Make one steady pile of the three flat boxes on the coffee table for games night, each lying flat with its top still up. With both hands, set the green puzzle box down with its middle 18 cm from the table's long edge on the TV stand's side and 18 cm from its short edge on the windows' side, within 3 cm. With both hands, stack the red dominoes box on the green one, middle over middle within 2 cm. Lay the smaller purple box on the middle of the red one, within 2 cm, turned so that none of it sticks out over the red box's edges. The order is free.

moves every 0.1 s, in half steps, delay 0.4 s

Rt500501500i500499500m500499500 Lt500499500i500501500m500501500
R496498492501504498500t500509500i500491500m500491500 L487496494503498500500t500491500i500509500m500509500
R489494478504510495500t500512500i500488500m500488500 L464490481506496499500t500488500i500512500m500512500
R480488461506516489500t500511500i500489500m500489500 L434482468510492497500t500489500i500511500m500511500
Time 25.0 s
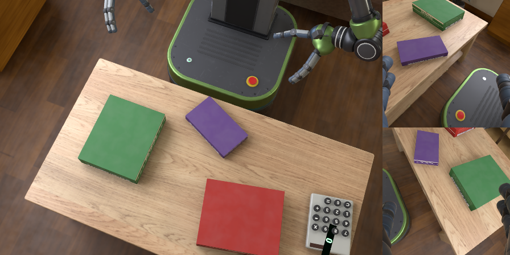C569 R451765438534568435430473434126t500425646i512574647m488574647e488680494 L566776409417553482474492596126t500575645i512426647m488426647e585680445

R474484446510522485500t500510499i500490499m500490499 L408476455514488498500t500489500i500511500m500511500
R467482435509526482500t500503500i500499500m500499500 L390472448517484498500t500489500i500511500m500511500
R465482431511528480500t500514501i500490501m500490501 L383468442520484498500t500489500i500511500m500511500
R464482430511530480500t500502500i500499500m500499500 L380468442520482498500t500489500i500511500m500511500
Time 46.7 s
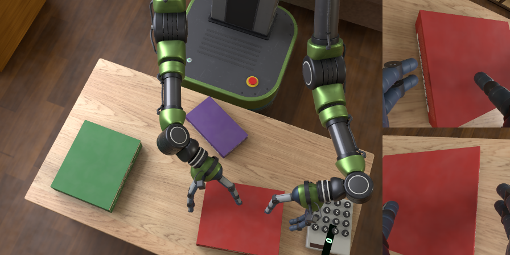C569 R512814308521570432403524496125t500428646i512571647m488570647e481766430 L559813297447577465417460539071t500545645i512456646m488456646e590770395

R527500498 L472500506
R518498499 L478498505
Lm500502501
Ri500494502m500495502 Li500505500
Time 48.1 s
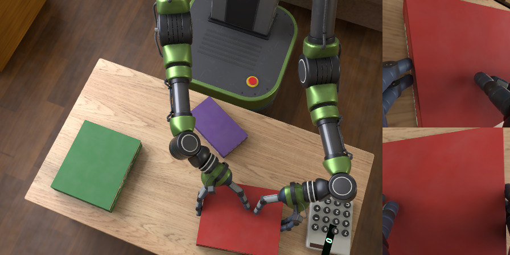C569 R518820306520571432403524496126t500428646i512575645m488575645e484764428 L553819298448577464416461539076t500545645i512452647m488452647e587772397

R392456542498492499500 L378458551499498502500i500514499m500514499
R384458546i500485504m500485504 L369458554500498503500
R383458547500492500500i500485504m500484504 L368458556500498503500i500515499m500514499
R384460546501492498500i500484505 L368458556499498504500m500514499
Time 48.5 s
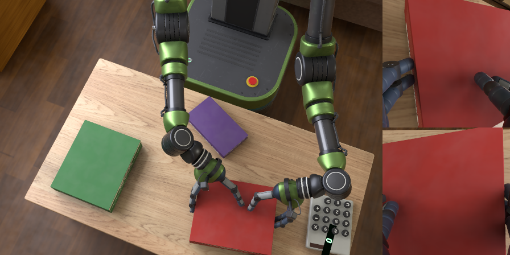C569 R508814310520570432403524496126t500428646i512574645m488574645e479769434 L542813302448578464416461537075t500545645i512453647m488453647e583776403

R384458546501492498500m500484505 L368460556499498504500m500514499
R384460546500492497500i500484505m500484505 L367460555499496504500i500515499m500514499
R383462547500492497500m500483505 L367460555m500514499
R383464547498492499500i500483505 L365462556500498503500
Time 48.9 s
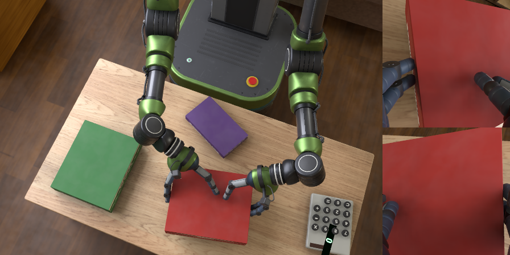C569 R490808317522570432403524494126t500428646i512573646m488573646e471773440 L525808310450578463415462535074t500545645i512454646m488454647e577780411

R383466547500492500500m500482505 L365466556500498503500m500514499
R383472547500492500500i500483504 L364470555499498504500i500515500
R383480547501492498500i500482504 L363478557499498504500m500515499
R383490547500492497500 L363486557499498504500
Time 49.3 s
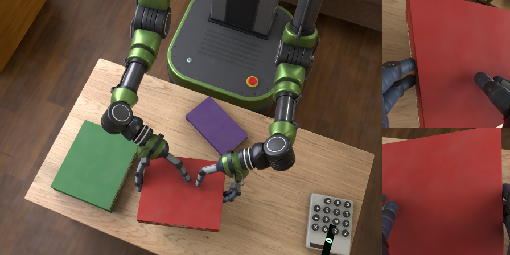C569 R469802325524570433403524491126t500428646i512573646m488573646e464773443 L505802318451578461414462533073t500545645i512455646m488455646e571781416

R381498546500492497500m500482505 L363494557499498504500
R381504546500492497500 L363500557499496504500i500516499
R383508547501490498500 L363506557
R383512547m500481504 L363510557499498504500
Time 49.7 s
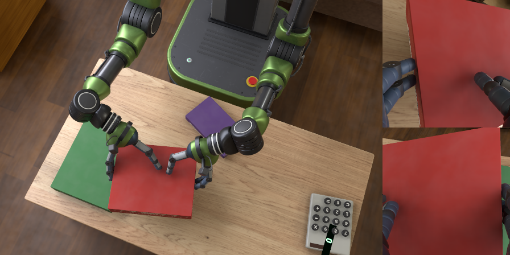C569 R446798333525570434404524488126t500428646i512572646m488572646e455772444 L482798328452578460413462530073t500545645i512455647m488455646e565781419

R391512546500492500500i500482504 L369510554499498504500
R404512541 L382506549499498504500m500515499
R424508534498492499500 L402504542i500516499
R443508526 L423500533499500504500
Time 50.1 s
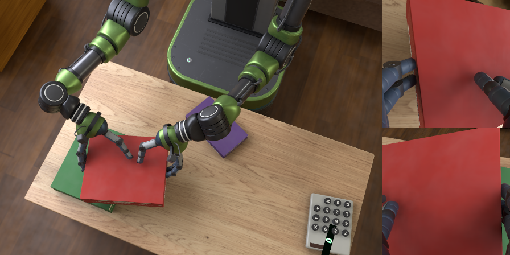C569 R424800341528570435404524485126t500428646i512571646m488572647e444768444 L461800337453578458412462528073t500545645i512455647m488455646e557780420

R467504519501494498500 L446500523m500516499
R487502510 L466496514i500517499
hold
hold
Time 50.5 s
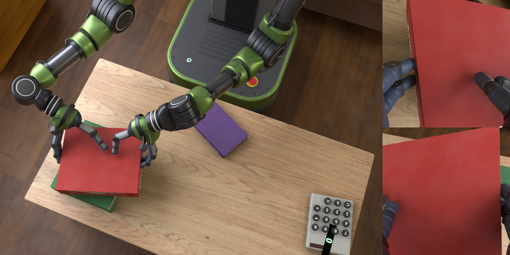C569 R410801347529570435404524483126t500428646i512571646m488571646e435762444 L446802343454578457411462526073t500545645i512455647m488455646e550778421

hold
R514512498i500483505 L490506500
R514524496 L490518497i500517499
R514530496 L491524495
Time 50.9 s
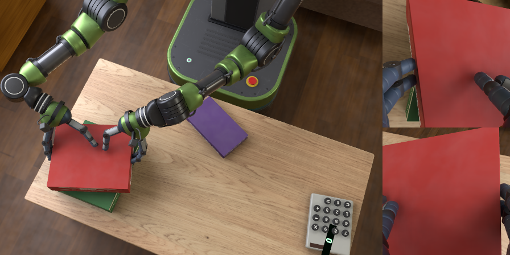C569 R405802348529571435404523483125t500428646i512571646m488571646e433760443 L441803346454577457411462526072t500545645i512455647m488456646e548777421

R514526496m500481505 L491518495
R514516498 L491508498
hold
Ri500482504m500480505
